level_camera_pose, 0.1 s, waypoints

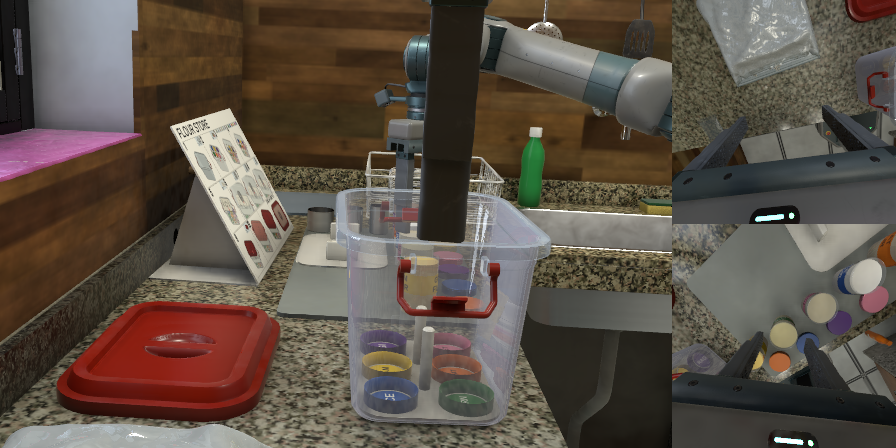R 148 261 1157, 0 100 0, 74 0 67, 71. L 69 82 444, 0 100 0, 14 0 99, 128. Base. Camera 392, 1 23 97, 100 -4 0
R537565539500600500574500567071 L517521361500600500514500599128 B500500500

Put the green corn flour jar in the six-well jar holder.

R537570539500600500573500568076 B500499500
